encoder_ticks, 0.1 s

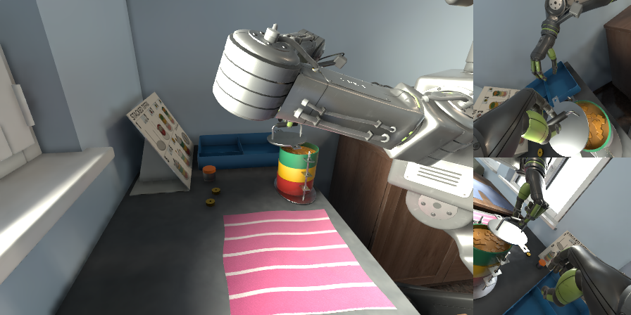R joints 77 27 -63 84 110 -57 -37, 518 39 203, 4 42 -91, 9 90 42, 34, tips 15 22 125, 21 72 125, 4 72 125, -12 72 122, -28 74 109. L joints 123 61 -98 132 91 -68 45, 381 153 230, -1 0 -100, -87 50 1, 3, tips 16 -33 124, 17 -58 125, 6 -45 62, -10 -42 56, -22 -42 51. Torso joints 284. Base. Camera -31 707 420, 69 -59 -41, -65 -76 -1
2928,2353,1327,3001,3300,1405,1627,34,15,22,125,21,72,125,4,72,125,-12,72,122,-28,74,109,3449,2738,930,3548,3080,1278,2563,3,16,-33,124,17,-58,125,6,-45,62,-10,-42,56,-22,-42,51,284,0,0,2048

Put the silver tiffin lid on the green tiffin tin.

2928,2353,1327,3001,3299,1405,1627,34,15,23,124,21,71,125,4,71,125,-12,72,122,-28,74,109,3455,2719,936,3570,3074,1271,2614,0,16,-45,120,18,-47,121,6,-45,62,-10,-42,56,-22,-42,51,284,0,0,2048
